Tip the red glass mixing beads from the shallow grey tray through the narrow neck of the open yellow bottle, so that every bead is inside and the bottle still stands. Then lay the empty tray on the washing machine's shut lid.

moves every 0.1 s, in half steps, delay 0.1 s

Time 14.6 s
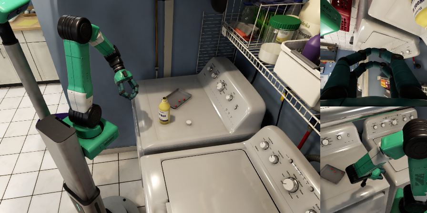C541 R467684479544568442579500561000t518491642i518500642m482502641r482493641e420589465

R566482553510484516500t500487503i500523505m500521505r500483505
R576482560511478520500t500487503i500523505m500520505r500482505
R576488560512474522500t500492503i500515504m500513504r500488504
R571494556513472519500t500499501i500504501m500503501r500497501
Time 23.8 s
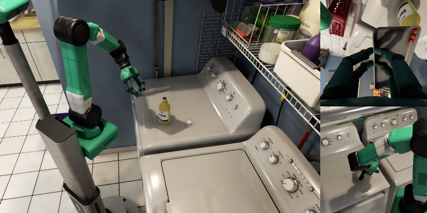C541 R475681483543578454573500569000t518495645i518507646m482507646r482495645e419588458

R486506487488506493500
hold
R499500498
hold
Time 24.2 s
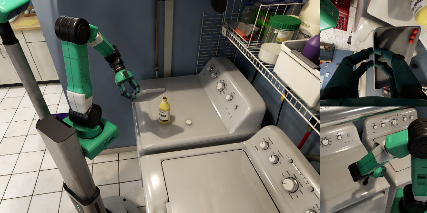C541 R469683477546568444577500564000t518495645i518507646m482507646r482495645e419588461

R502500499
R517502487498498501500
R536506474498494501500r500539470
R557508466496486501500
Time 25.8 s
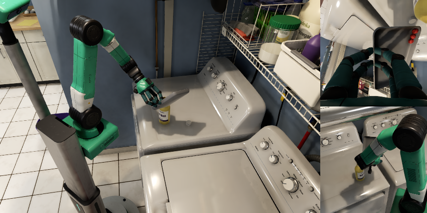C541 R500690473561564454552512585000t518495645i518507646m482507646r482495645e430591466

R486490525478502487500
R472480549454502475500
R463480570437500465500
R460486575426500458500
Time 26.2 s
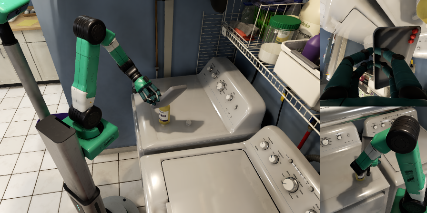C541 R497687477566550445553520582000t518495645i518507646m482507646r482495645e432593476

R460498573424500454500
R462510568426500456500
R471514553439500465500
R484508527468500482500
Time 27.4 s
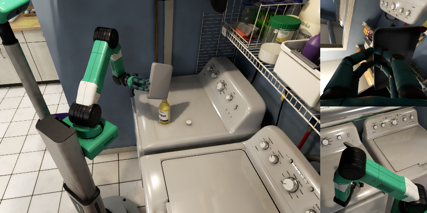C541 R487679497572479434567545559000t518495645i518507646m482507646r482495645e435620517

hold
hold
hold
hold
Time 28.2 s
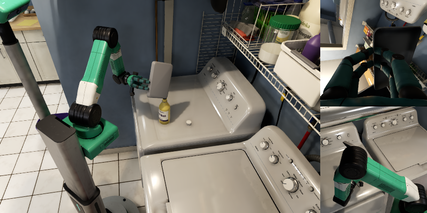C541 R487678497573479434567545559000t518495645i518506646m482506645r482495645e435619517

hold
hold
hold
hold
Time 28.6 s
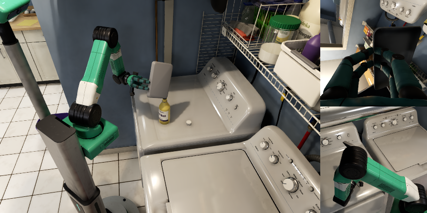C541 R487678497573479434567545559000t518495645i518506646m482506645r482495645e435619517

hold
hold
R509490494502508501500
R517484485509518502500
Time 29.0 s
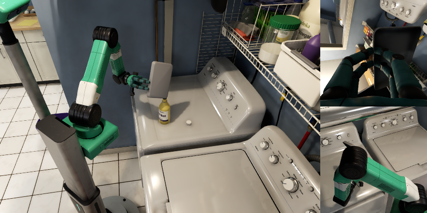C541 R487678497573479434567545559000t518495645i518506646m482506645r482495645e435619517

R523484479519522503500
R527488476526522505500
R530492471531522506500
R531496469533522506500
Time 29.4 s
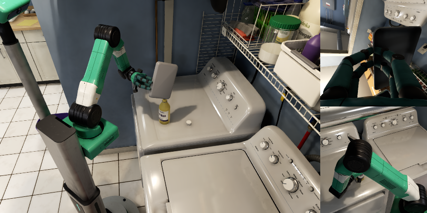C541 R491676494564487424573541555000t518495645i518506646m482506645r482495645e439614510

R536500465532520504500
R540502462534518503500
R542506456534518503500
R543510453533518501500
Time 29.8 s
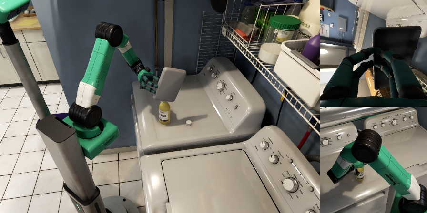C541 R499676486550512414580530551000t518495645i518506646m482506645r482495645e444608500

R549514450535516501500r500538472
R551518445537516500500
R554520438537514500500
R557524435537512498500
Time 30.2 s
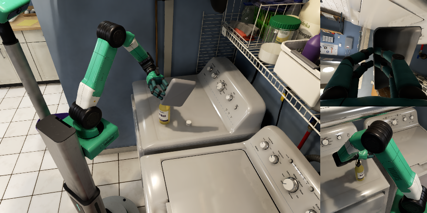C541 R507679476540532414586520547000t518495645i518506646m482506645r482494645e449604488

R557528433537512498500
R558530431537510498500
R559534426537508498500
R560538424538506496500
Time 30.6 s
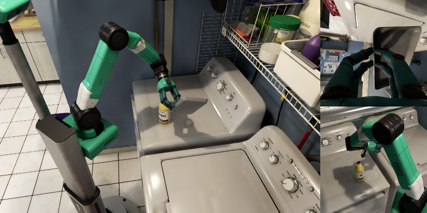C541 R521686461531557424591506542000t518495645i518506646m482506645r482494645e455601476

R560542422538504496500
R559544420539502498500
R559550418539500498500
R557552418539498498500
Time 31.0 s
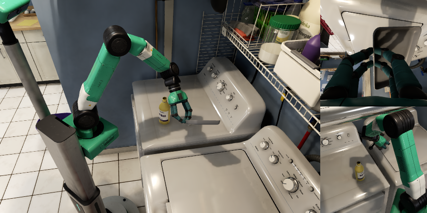C541 R534696445529576442592494538000t518495645i518506646m482506645r482494645e460600463

R555554419539496498500
R551556420539494500500
R550558422537494500500
R547556427535492501500
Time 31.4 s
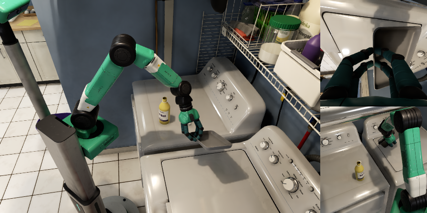C541 R546708428530589467592483536000t518495645i518506646m482506645r482494645e469604448

R542558433535492501500
R539558436535490501500
R539564436533488501500
R538570434532486502500
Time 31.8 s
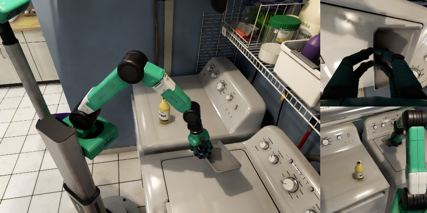C541 R554719416529595489591476535000t518495645i518506646m482506645r482494645e479614432

R535578437526484503500
R531580444515480502500
R524572456506482500500
R517558471499486498500
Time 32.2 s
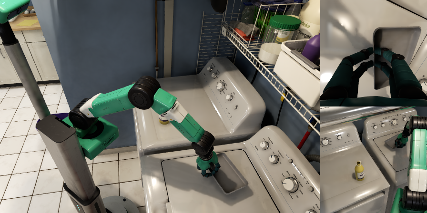C541 R562734403526596512588472539000t518495645i518506646m482506645r482494645e490632416

R508534483499492498500
R503514495499496498500
hold
hold
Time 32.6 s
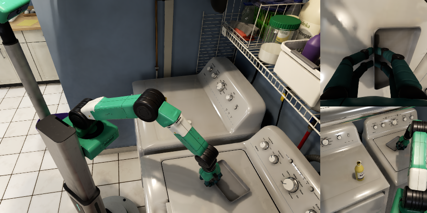C541 R565745397525596515583471547000t518495645i518506646m482506645r482494645e493641412

R500498500
R499502498i500454460m500457462r500538473
R500506500
R500508500
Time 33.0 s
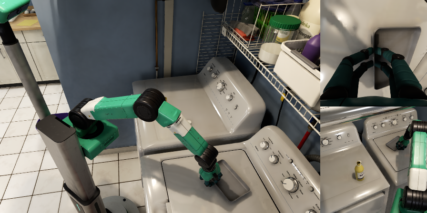C541 R566745397525596515583470547000t518495645i518506646m482506645r482494645e493641412

R500508500
R500508500
R500510500
R500510500
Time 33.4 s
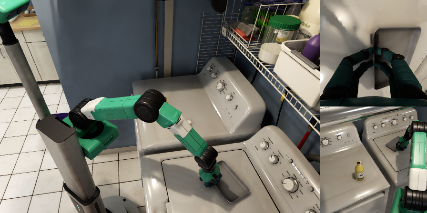C541 R565747397525596515583471547000t518495645i518506646m482506645r482494645e494642412

R500500500
hold
hold
hold
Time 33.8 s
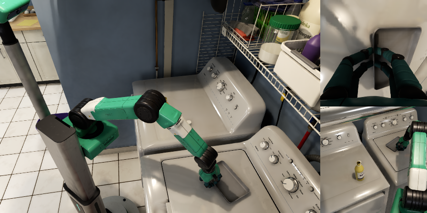C541 R566747397526596515583470547000t518495645i518506646m482506645r482494645e494642412

hold
hold
Rt500528481i500456462m500458465r500537474
Rt500514492i500475485m500477486r500520490
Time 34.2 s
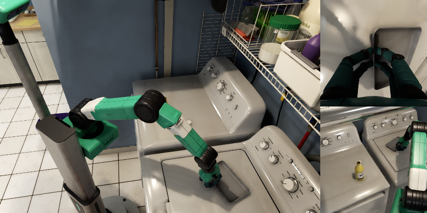C541 R566747397526596515583470547000t518495645i518506646m482506645r482494645e494642412

Rt500499500i500500501m500500501r500501500
Rt500498500i500502500m500502500r500498500
Rt500496500i500504500m500504500r500497500
R500502500501500502500t500489500i500512499m500511499r500489500
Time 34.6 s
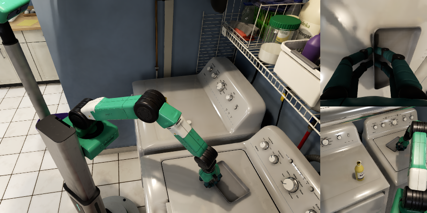C541 R566747397526596515583470547000t518493646i518508647m482508646r482493646e494642412

Rt500486500i500516499m500515500r500484500
Rt500490501i500511500m500511501r500488501
Rt500493501i500505500m500505501r500494501
Rt500495501r500497501
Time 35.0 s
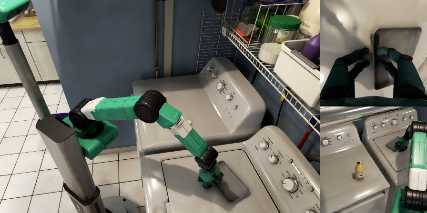C541 R565747397525596515583471547025t518481645i518522646m482521646r482480646e494642412

Rt500495501r500497501
Rt500495502i500499500r500496501
Rt500495502
Rt500495502
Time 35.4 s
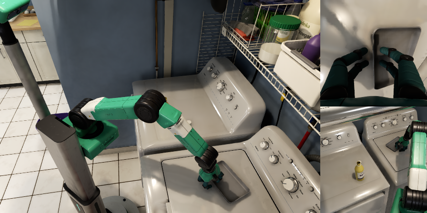C541 R566747397525596515583471547027t518479646i518522646m482522647r482479646e494642412

Rr500497501
R498494499t500494502
R495478497
R490456494501500498500t500497501r500500501
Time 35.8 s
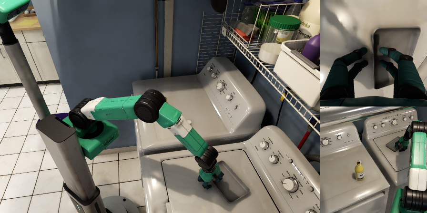C541 R566747397525596515583471547027t518478646i518522646m482522647r482478646e494642412

R483434492502500493500t500501499i500502500m500502500r500499500
R473428484505500488500t500498499i500506501m500506500r500496500
R466428480508500485500t500498499i500506500r500496499
R463440477509500487500
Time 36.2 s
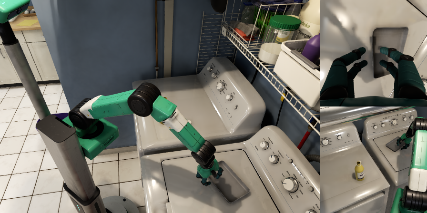C541 R563736396528595516582468546032t518474647i518523646m482523647r482476647e488632412

R463452479506500490500i500502500
R473470484503500495500
hold
hold
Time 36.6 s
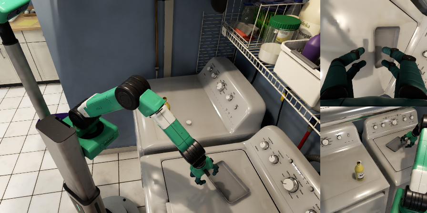C541 R555724391536591521579458544040t518472647i518528647m482528647r482472646e479623409

hold
R500500500
hold
hold
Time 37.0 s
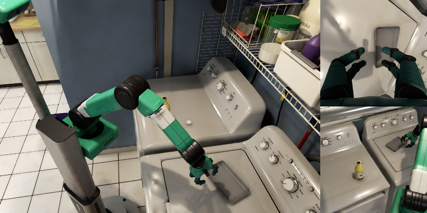C541 R555724391536591521579458544040t518472647i518528647m482528647r482472646e479623409

hold
hold
hold
hold
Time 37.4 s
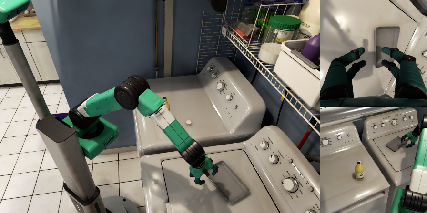C541 R555724391536591521579458544040t518472647i518528647m482528647r482472646e479623409

hold
hold
hold
hold
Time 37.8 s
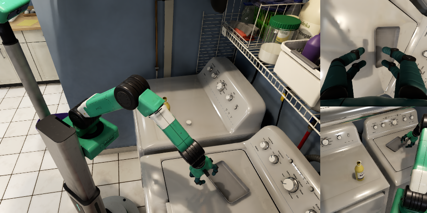C541 R555724391536591521579458544040t518472647i518528647m482528647r482472646e479623409

hold
hold
hold
hold
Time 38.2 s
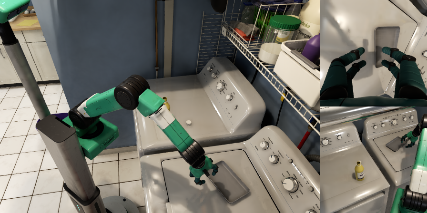C541 R555724391536591521579458544040t518472647i518528647m482528647r482472646e479623409

done
